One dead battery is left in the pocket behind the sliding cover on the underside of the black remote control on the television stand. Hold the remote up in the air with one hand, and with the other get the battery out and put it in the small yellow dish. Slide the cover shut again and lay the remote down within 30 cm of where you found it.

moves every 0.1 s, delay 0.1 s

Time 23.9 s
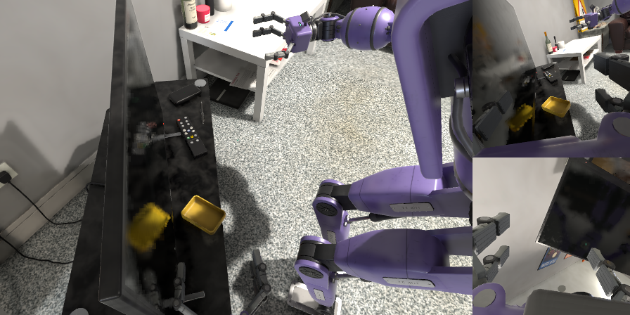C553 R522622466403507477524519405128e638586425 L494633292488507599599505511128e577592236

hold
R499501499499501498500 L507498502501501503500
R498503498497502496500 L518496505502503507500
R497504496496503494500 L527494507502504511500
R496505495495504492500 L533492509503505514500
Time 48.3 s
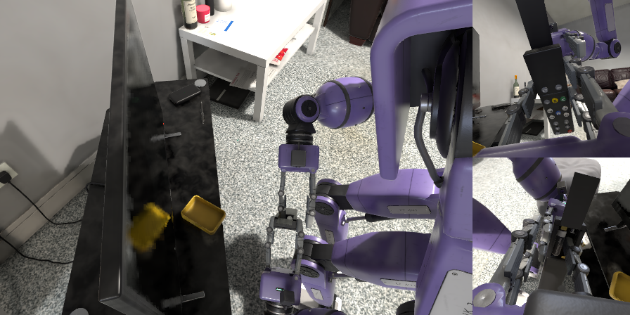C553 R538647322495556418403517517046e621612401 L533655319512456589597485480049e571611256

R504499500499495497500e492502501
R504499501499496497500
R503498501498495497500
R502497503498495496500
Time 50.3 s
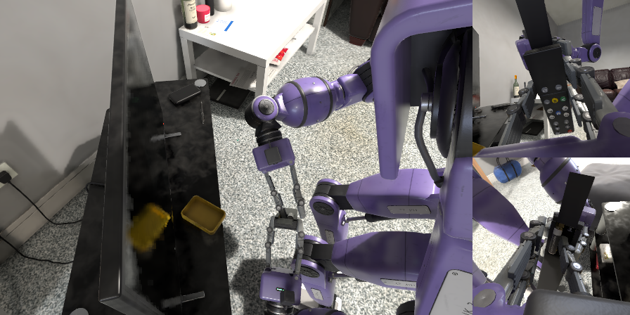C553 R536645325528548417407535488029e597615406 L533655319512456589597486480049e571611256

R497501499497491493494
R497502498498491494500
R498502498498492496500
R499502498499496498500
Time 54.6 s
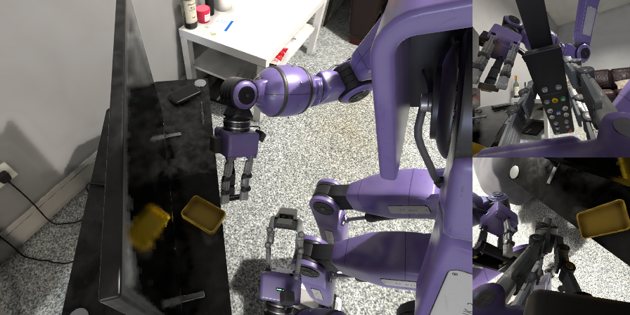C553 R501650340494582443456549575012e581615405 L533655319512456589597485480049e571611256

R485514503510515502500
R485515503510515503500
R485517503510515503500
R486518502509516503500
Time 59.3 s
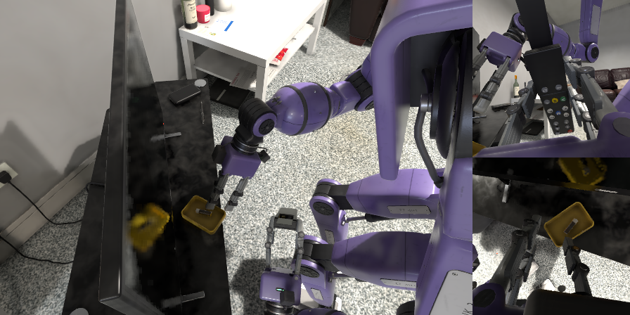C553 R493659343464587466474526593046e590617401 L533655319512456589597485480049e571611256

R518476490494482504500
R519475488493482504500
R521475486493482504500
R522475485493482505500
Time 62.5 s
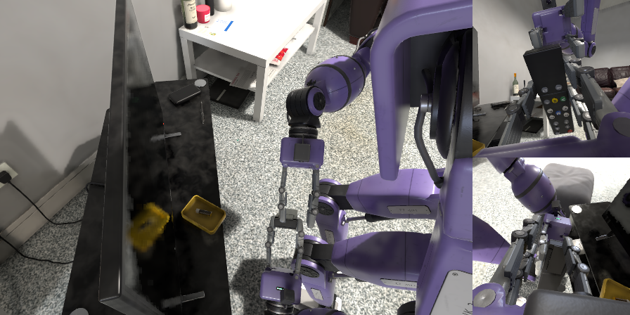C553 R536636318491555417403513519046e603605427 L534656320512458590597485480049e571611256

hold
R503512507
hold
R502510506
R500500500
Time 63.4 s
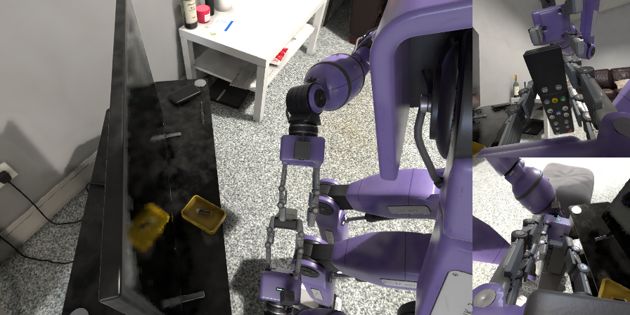C553 R535632318491557418403514520046e601605427 L533655319512456589597485480049e571611256

hold
hold
hold
L500500506500501504500
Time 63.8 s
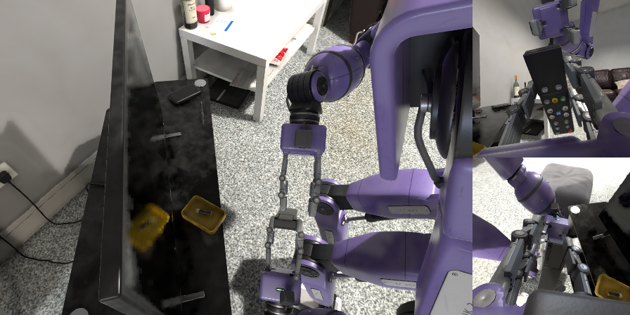C553 R535628321491557418403514520046e601604430 L533655319512456589597486480049e571611256

R502499500499499500500 L500500512499501509500
R503498501 L500499516498502514500
R504498501499499499500 L500499518498502516500
R505498500498498499500 L500500520497502517500
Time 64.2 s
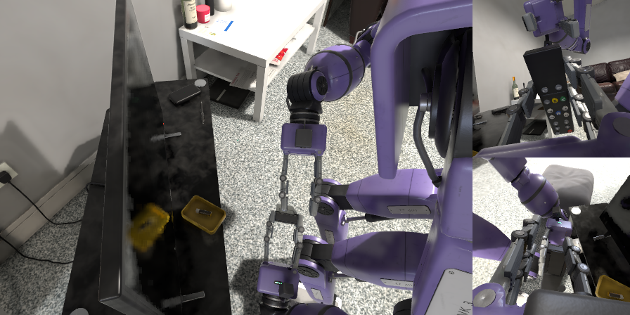C553 R536628321492557418403514519046e601604430 L533655323518459589598497479049e570612257

R504498500 L499500521497503517500
R504497500499499500500 L498500520496503518500
R505497500498499499500 L497501520496503518500
R505498500498498499500 L497501520496503517500
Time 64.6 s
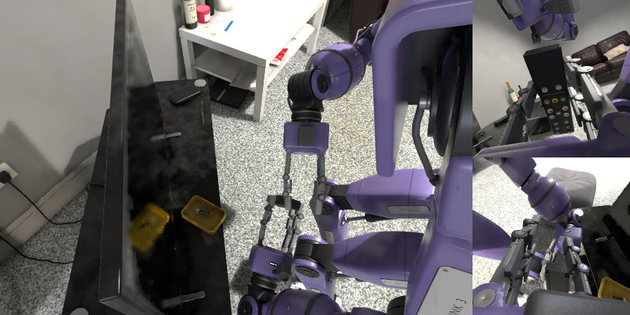C553 R538627321494555417403515517046e602603431 L533655332532470590594522474049e568612258

R504498501 L496501521495504517500
R504498501499499500500 L495502521495504517500
R505498500498499499500 L495502521495504517500
R505498500498498499500 L494502520494504516500
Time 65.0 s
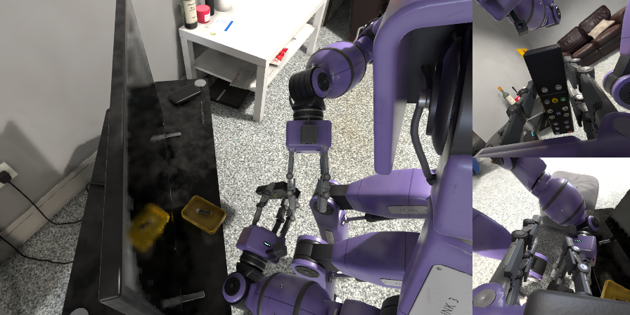C553 R540626321496553416403517515046e602602432 L531656340542484590585541468049e565613258

R504497501 L493502520494505516500
R504497501499498500500 L493503520494505516500
R505498500498498499500 L492503520494505517500
R505498500498499499500 L491503520494505516500
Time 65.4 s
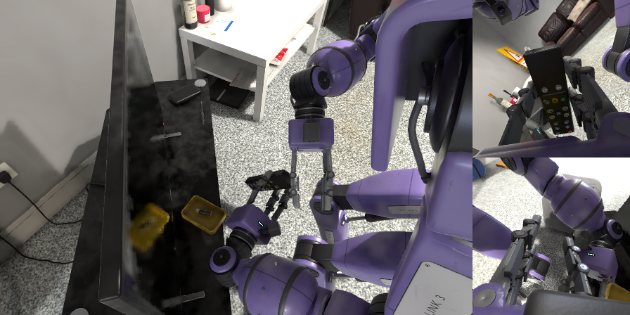C553 R542625322499551414402518512046e602601434 L528657350550505586568559457049e561614259

R505498500498499499500 L490502521494506516500
R505497500 L490503520493506516500
R505498501499498500500 L489504520493506516500
R505498501499498500500 L488505520493507515500
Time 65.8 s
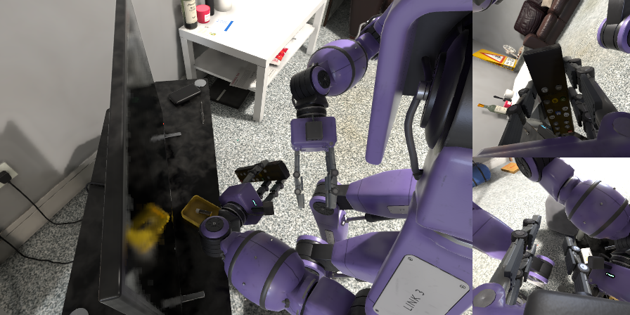C553 R544624322501549413402519510046e603600434 L524658359554527580547569445049e554615261

R504497500498498499500 L487505520493508515500
R504497500 L486504520493508515500
R505498500498499499500 L486504520494507515500
R506498500498498499500 L485505519494507515500
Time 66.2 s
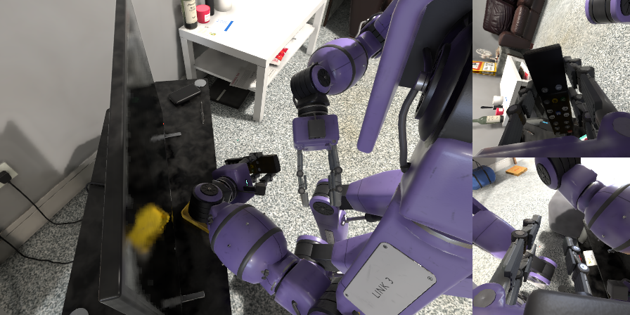C553 R546623322504547412402520507046e604599435 L519661368554547570524571434049e543616266

R505498501 L484505519493508515500
R504497501499499500500 L483505519493509515500
R505497501498499499500 L483506519493509515500
R505498500498498499500 L483506519494509514500
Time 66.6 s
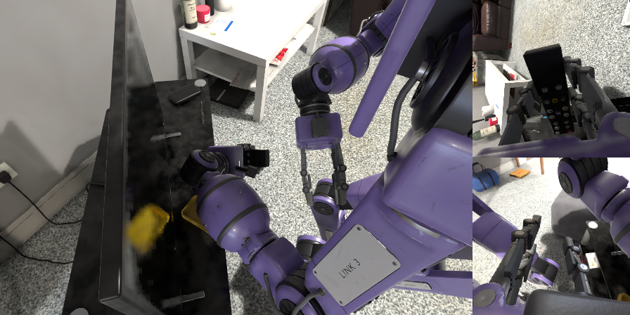C553 R548622322506545411402521504046e605598436 L512663377549565558499567425049e531616273

R505498500 L482505520494509514500
R504497500499498500500 L480506519494510514500
R505497500498498499500 L479506519494510514500
R505498500 L479506519494510514500
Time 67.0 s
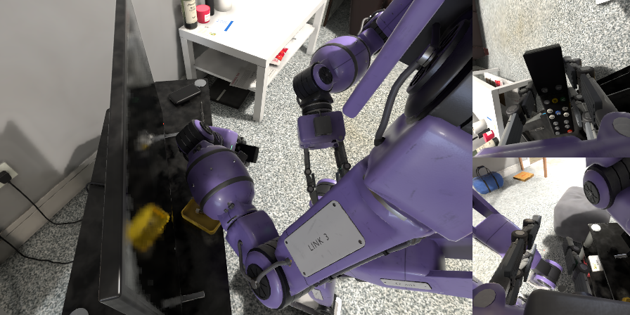C553 R550621322508543410402522502046e605598437 L505665385542578546478558422049e519614284

R505498501498499499500 L479506518494511514500
R505497501498498500500 L478506518495511514500
R504497500498498500500 L477506518496511514500
R504498500 L476507518496511514500
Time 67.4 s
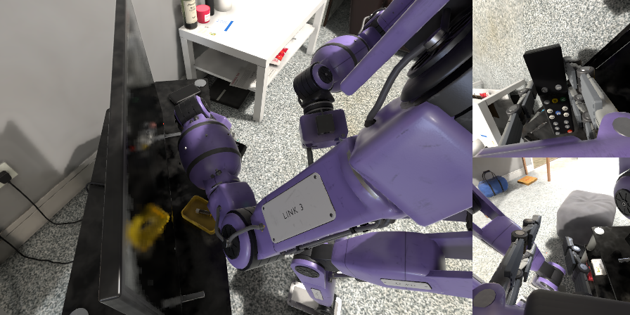C553 R553620322511540409403523498046e606597438 L495669394530590531452542423049e509609297

R505498501499499499500 L476507518495512514500
R505497501498498499500 L476507519496512513500
R504498500 L475507519497512513500
R504498500499499499500 L474507517497513513500
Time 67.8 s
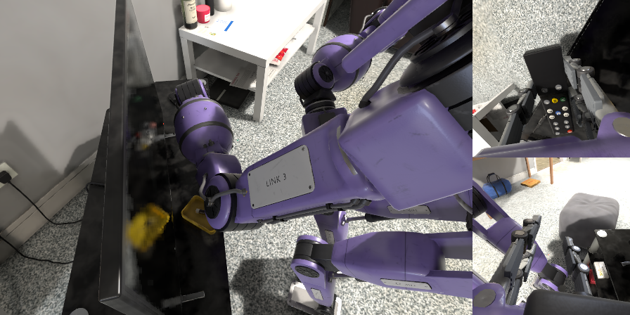C553 R554619322513538409403524496046e606596438 L486672401517596521434527430049e502603310

R505497500499499499500 L474507517497513513500
R505497501498498500500 L475508517498512513500
R504498500 L477509516499511511500
R502499500499499499500 L483512511499508508500
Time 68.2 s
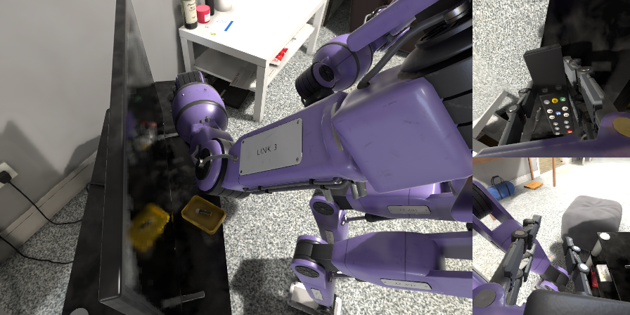C553 R557617323515536408403524493046e607596439 L473676410501599514416508446049e498597323

R502499500 L489516506500505505500
L495519503500503503500
L499519501
L500517501
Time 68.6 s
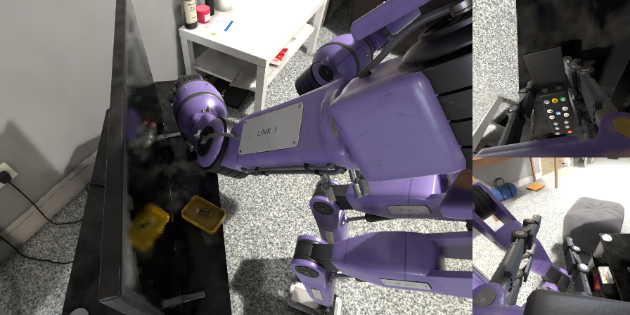C553 R557617323517535408403525492046e607596439 L468682413494599513411501454049e499593331

L500514500501499501519
L500507500
L501502500500500500500
hold
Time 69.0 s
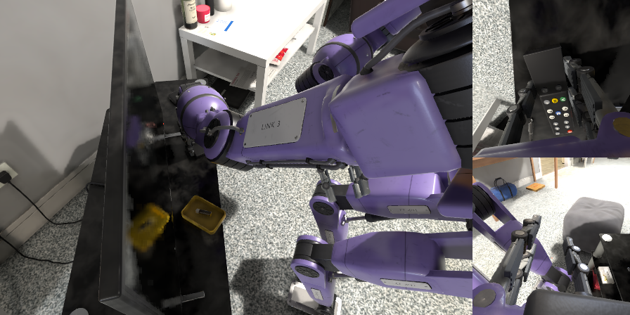C553 R557617323517535408403525492046e607596439 L468689413493599514411500454049e502593334

hold
hold
hold
hold
L501489498502500501500
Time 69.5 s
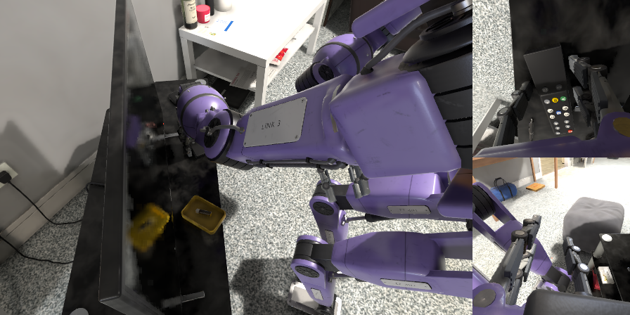C553 R557617323517535408403525492046e607596439 L468688414493599514411500454068e502593334

L503476495504500502500
L508467493506500503500e490513458
L513462494507500503500e492511459
L521461496507500503500e497510465
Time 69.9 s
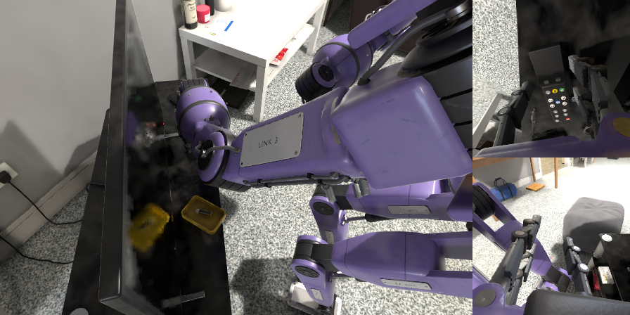C553 R557617323517535408403525492046e607596439 L469681412491598518411500454068e499597322

L527462497506500503500
L528467499505500503500
L524474499504500502500
L514486499
